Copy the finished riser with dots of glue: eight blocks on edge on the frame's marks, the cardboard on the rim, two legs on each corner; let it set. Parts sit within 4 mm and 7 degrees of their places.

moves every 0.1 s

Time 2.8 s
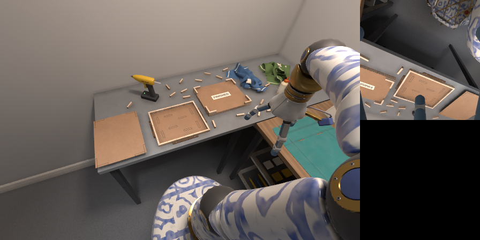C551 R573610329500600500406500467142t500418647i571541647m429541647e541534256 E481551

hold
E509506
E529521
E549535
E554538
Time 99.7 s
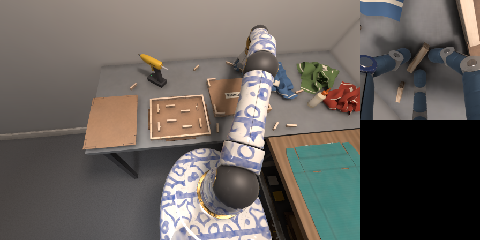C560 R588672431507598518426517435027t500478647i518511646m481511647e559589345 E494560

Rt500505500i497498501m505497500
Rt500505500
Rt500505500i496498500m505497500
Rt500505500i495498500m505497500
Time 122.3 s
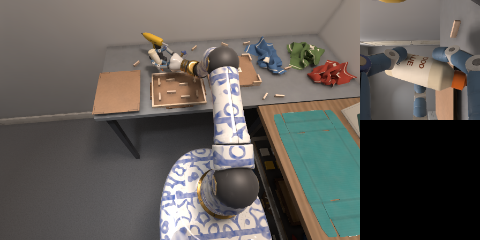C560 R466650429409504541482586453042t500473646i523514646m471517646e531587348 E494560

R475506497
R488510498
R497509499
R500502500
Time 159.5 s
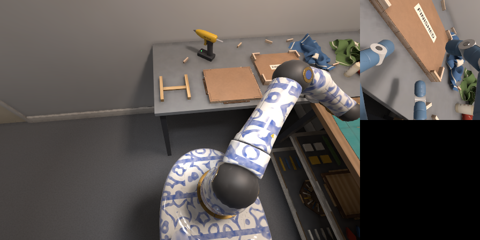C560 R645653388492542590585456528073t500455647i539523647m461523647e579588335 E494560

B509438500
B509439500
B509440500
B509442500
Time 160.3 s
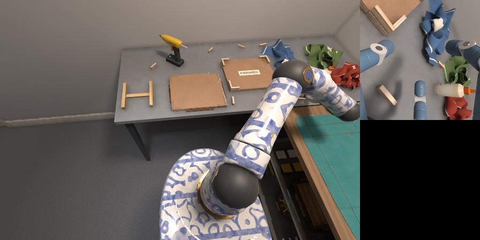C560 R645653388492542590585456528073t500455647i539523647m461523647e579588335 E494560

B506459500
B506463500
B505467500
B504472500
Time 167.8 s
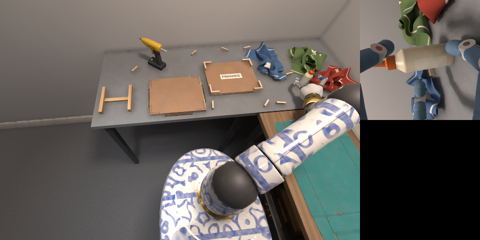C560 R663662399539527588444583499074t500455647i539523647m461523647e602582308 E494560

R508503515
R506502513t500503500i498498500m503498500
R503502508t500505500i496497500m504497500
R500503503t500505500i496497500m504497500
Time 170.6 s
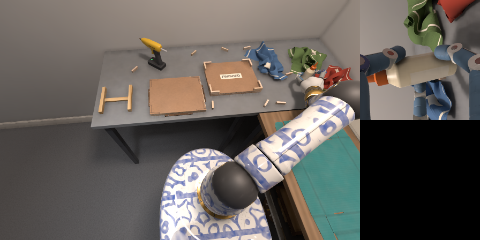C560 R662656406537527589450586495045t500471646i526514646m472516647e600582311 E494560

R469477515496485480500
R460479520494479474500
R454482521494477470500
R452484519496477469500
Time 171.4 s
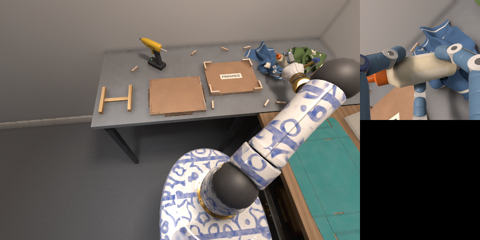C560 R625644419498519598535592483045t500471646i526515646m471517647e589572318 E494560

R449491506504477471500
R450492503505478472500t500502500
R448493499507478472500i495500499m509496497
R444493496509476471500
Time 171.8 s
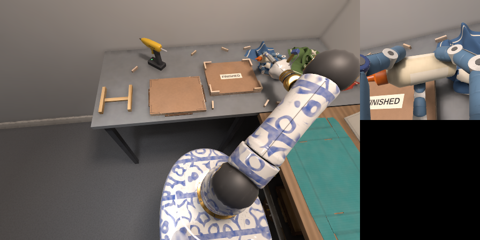C560 R602640419474517595572569507046t500471646i525516646m471517647e584568320 E494560

R443493492511476471500
R444493489513476472500
R443494485516476473500
R443494481518475473500
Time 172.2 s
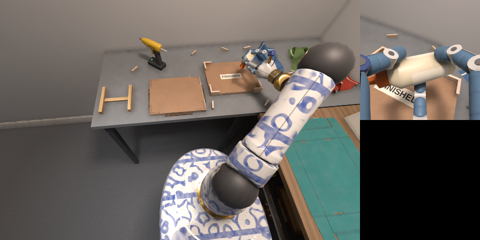C560 R578638413449514585584531545045t500471646i525515646m471517647e578565322 E494560

R442495477520475474500
R443496473521474475500
R444497469523474477500
R446498466525475479500
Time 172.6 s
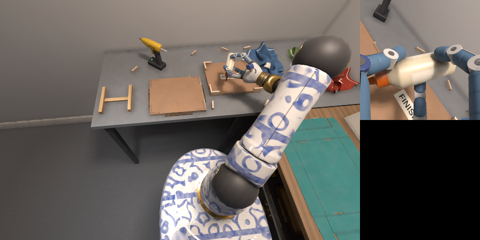C560 R554636401426511567565484574044t500471646i525515646m471517647e574562322 E494560

R448498462527475482500
R451499458528475484500
R454502455528475486500
R457504454528476488500
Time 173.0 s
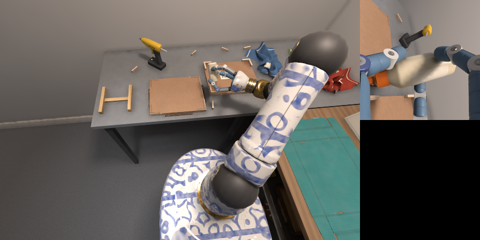C560 R533636382410508542530442576044t500471646i525515646m471517646e571560323 E494560

R462506454528477491500
R468509456526479493500
R476513464521484495500
R482517473515488497500
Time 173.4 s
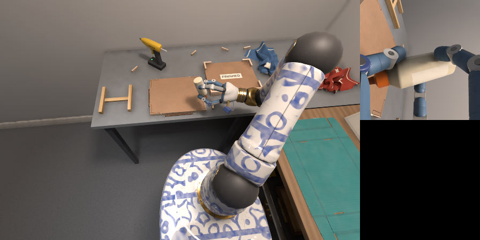C560 R521640365402505520507417555044t500471646i525515646m471517646e570561324 E494560

R489521484509492498500
R495521492
R498514497501498499500
hold
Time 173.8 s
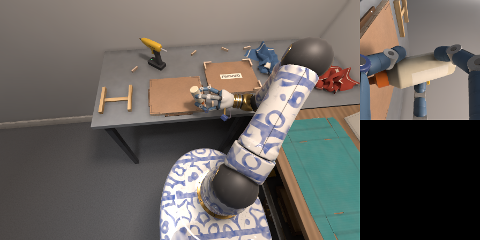C560 R519647361401506515503414551044t500471646i525515646m471517646e572566328 E494560

hold
hold
R497505501
R493511502
R493514501
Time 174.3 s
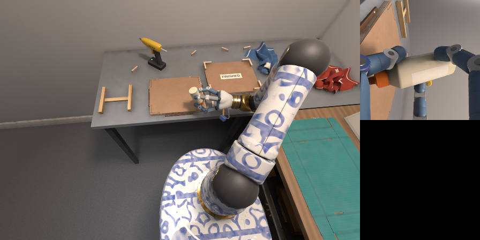C560 R517649362401506514502414551044t500471646i525515646m471517646e572568329 E494560

R497512500
R499508500
R500502501
R501494503
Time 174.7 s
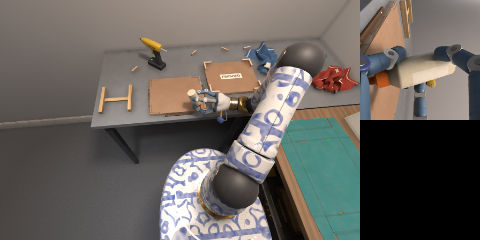C560 R516653362401506514502414551044t500471646i525515646m471517646e572571331 E494560

R504488506
R508491513
R510498519
R508506516
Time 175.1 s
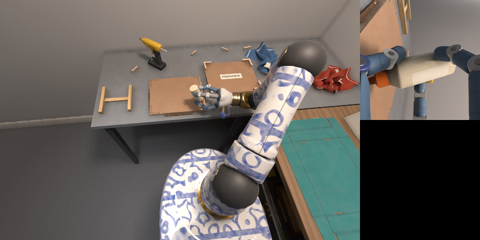C560 R519650367401506514502414551044t500471646i525515646m471517646e572570331 E494560

R504510508
R502508502
R500501501500501500500
R497493499
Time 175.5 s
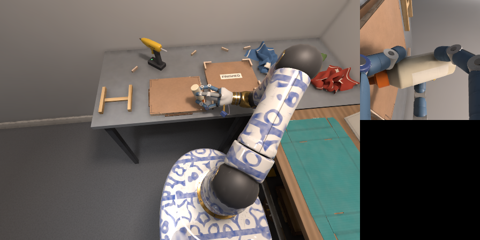C560 R520653369401506515502414551044t500471646i525515646m471517646e573573332 E494560

R492488498
R481490496
R468496493
R456499491
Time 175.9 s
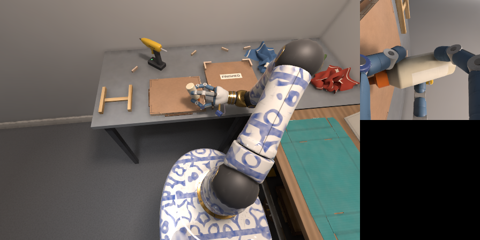C560 R513649368401506515503414551044t500471646i525515646m471517646e570569331 E494560

R450499489
R448499488e477495507
R448500489
R447500489
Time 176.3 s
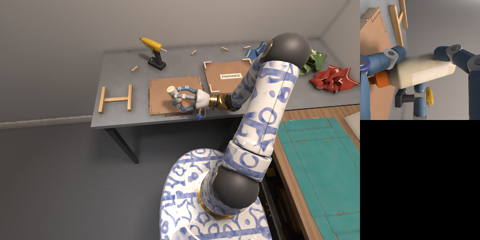C560 R491649363401506515503414551044t500471646i525515646m471517646e561567334 E494560

R447499488
R448499488
R449500489
R457501491
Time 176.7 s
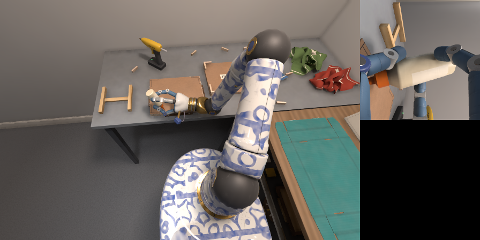C560 R469649358401506515502414551044t500471646i525515646m471517646e552568337 E494560

R466502493
R480507496
R491510498
R498507499
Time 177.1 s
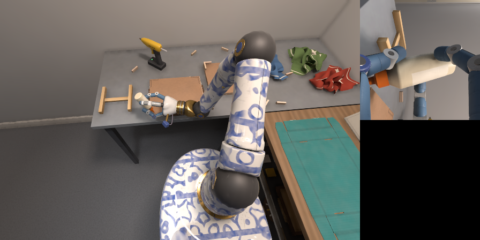C560 R460652356401506515502414551044t500471646i525515646m471517646e547571340 E494560

R499501500
R498494503
R496489506i496501499m510496497
R490491512
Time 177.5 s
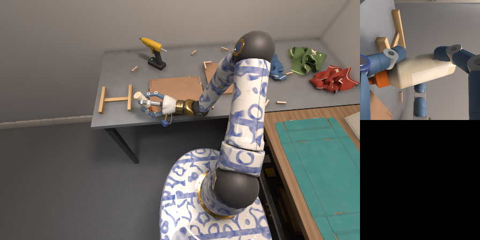C560 R459650357401506515502414551044t500471646i525515646m471517646e546570340 E494560

R486497516
R489506514
R495510507
R499508502
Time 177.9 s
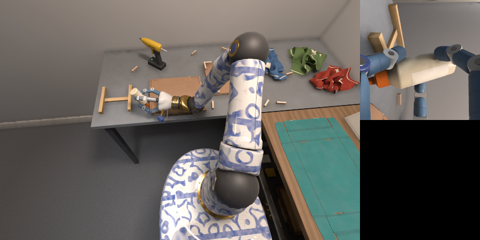C560 R454652362401506514502414551044t500471646i525515646m471517646e543572342 E494560

R500502501
R500494503
R499488508
R498490521
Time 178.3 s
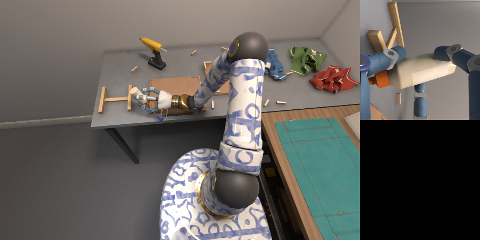C560 R454650364401506515502414551044t500471646i525515646m471517646e543571341 E494560

R497495530
R498499523
hold
hold
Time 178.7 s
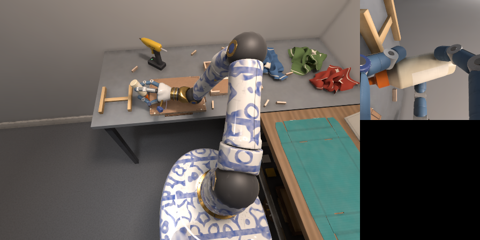C560 R453649372401506514502414551044t500471646i525515646m472517646e542572342 E494560

hold
R498499522
R496499544
R495500555
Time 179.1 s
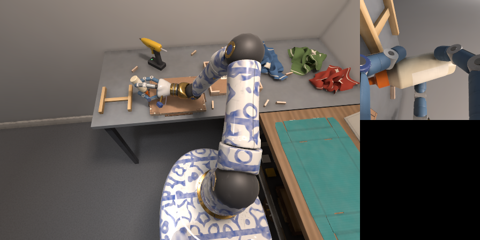C560 R452649381401506514502414551044t500471646i525515646m472517646e541575343 E494560

R495500553
R496501546
R497503536
R498507522
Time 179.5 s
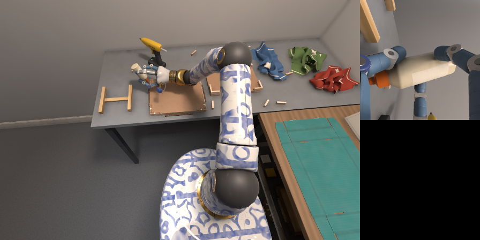C560 R450650400401506514502414551044t500471646i525515646m472517646e538583347 E494560

R499510510
R500507503
R501502501
R502493503
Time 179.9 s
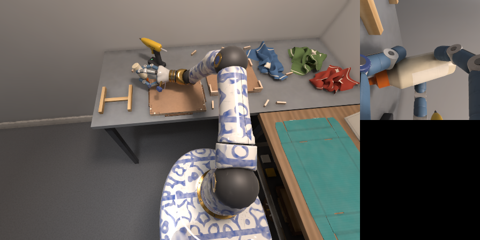C560 R450653403401506515502414551044t500471646i525515646m472517646e537587348 E494560

R504488507m509495497
R507491514
R510499518
R509506515
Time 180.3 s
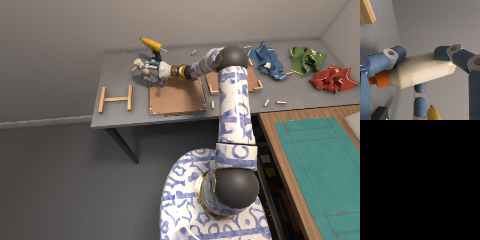C560 R453650408401506515502414551044t500471646i525515646m471517646e538587348 E494560

R505510508
R502508503
R501501501
R504493500
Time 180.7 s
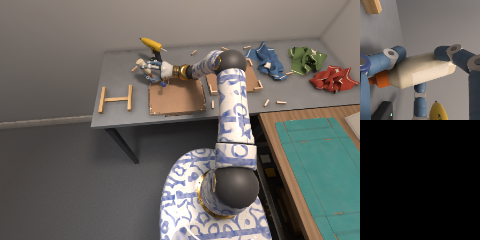C560 R454653410401506515502414551044t500471646i525515646m471517646e538590349 E494560

R509488501
R524490502
R538495503
R550499505e520500498
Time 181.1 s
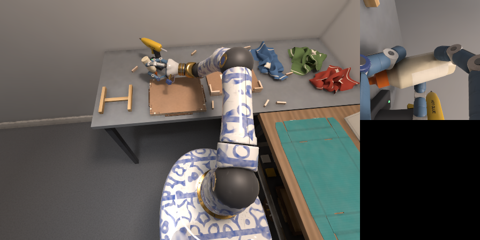C560 R463650411401506515502414551044t500471646i525515646m471517646e543587348 E494560

R555499505e521502498
R558499506
R558499506
R558500506
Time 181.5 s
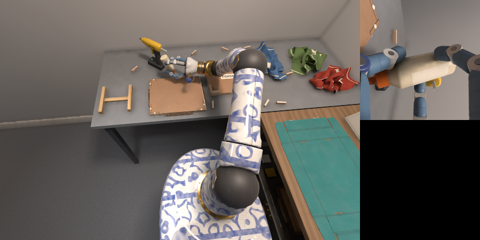C560 R487649414401506515502414551044t500471646i525515646m471517646e552588347 E494560

R556500505
R550501504
R540502504
R525507503
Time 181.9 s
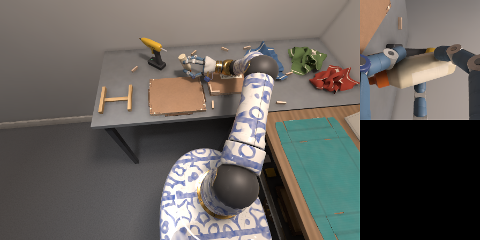C560 R508650416401506515502414551044t500471646i525515646m471517646e561593345 E494560

R512511501
R503508500
R501502500
R501493498
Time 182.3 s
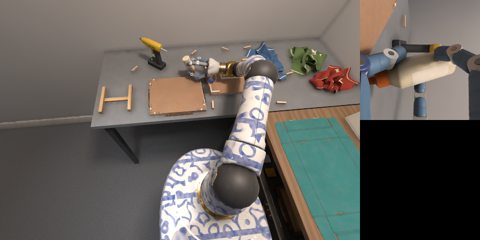C560 R511653417401506515503414551044t500471646i525515646m471517646e563597346 E494560

R504488494
R510491487
R514498483e507489495
R512506487e504497498
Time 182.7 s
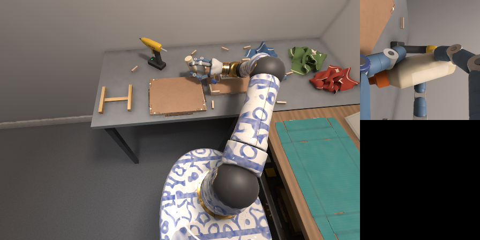C560 R515650412401506516503414551044t500471646i525515646m471517646e565591343 E494560

R505509493
R501508497
R501502499
R500493500
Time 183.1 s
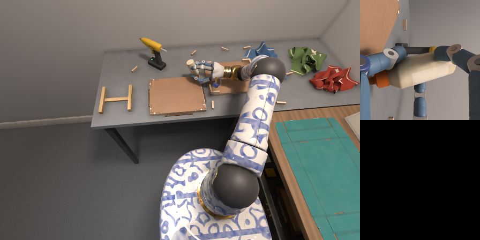C560 R516653410401506515503414551044t500471646i525515646m471517646e566593344 E494560

R500488501
R500490500
hold
R500499500
